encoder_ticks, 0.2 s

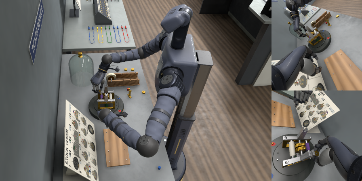R joints 29 30 -41 103 55 -66 -17, 490 -66 133, -1 7 -100, 50 86 6, 15, tips 13 31 124, 23 59 124, 6 63 125, -10 42 56, -22 42 51. L joints 52 71 -78 118 92 -44 -41, 392 214 153, 1 0 -100, -23 97 0, 15, tips 15 -25 124, 15 -68 126, 6 -43 74, -10 -40 66, -21 -39 60. Torso joints 830. Base. Camera 252 1100 1311, -1 -72 -70, -99 -7 8
2373,2388,1580,3218,2677,1300,1857,15,13,31,124,23,59,124,6,63,125,-10,42,56,-22,42,51,2640,2853,1165,3389,3090,1548,1583,15,15,-25,124,15,-68,126,6,-43,74,-10,-40,66,-21,-39,60,830,0,0,2048

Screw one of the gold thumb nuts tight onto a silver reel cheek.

2377,2386,1581,3213,2673,1302,1858,1,16,45,120,22,55,123,6,56,123,-11,43,56,-21,41,52,2640,2851,1165,3385,3092,1547,1581,15,15,-26,124,15,-68,126,6,-44,74,-10,-40,66,-22,-39,59,830,0,0,2048
